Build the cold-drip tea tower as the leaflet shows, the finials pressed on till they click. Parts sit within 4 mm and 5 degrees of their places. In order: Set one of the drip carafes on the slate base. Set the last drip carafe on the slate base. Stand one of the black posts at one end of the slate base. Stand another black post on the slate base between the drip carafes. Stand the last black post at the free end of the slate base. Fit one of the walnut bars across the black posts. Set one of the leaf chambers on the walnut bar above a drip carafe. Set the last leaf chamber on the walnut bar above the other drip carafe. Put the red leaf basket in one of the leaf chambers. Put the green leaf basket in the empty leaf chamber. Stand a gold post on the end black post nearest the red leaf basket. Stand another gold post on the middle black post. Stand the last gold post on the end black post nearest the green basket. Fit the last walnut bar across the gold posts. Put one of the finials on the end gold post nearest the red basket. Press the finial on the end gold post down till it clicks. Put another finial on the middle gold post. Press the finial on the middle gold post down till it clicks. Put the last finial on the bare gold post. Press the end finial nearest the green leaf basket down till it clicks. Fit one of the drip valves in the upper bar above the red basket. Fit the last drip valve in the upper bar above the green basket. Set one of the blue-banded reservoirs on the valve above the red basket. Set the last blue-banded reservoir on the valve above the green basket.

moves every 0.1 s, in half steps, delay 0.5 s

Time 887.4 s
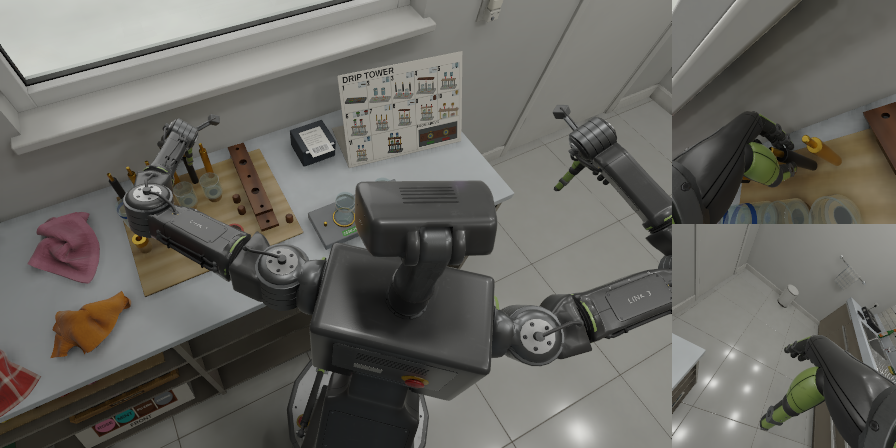C558 R649699405499600499593501537096t515488623i521606624m504606625r487607622l472604602e661663328 L393752461499600499566500424017t515472624i524442626m507439625r490460566l479461560e410682368

Li499506499r500500497l500500498
Lt500489497r500500497l500499498
Ll500499498
Lt500488497r500499498
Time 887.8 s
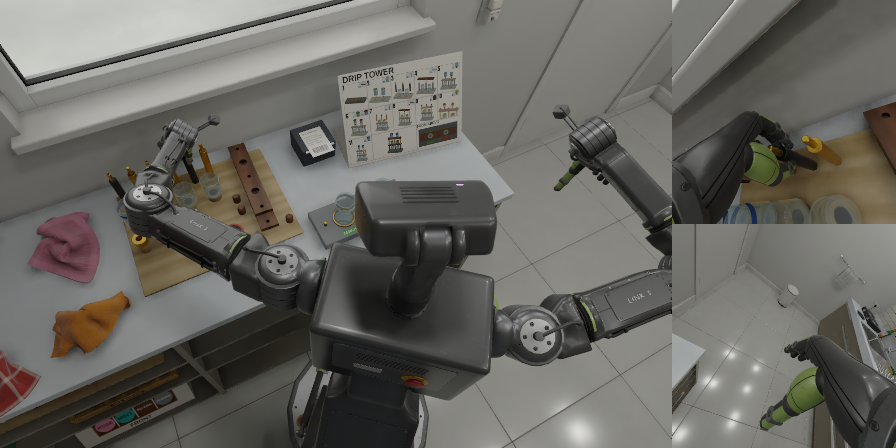C558 R649699405499600499593501537096t515488623i521606624m504606625r487607622l472604602e661663328 L393753461499600499566500424015t515470624i524441625m506439625r490460563l479461556e410682368

Li499506498m500507498l500499498
L504496496t500487496m500507497
L504496496500502500500r499499499l500499499
Ll500499499
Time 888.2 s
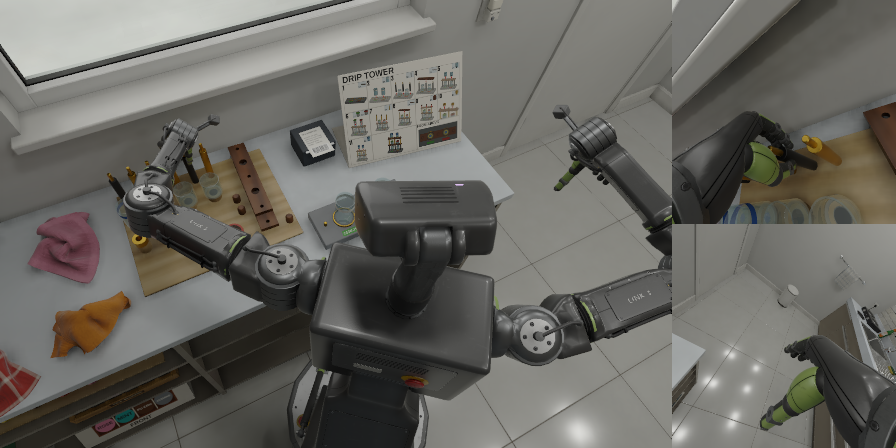C558 R649699405499600499593501537096t515488623i521606624m504606625r487607622l472604602e661663328 L393752461499600499566500424015t515470624i524441625m506440625r491460559l479460553e410682368

Lt501486496r499499499
Lr500498499
L502490496i498507498m500507497
L504478496t500485496
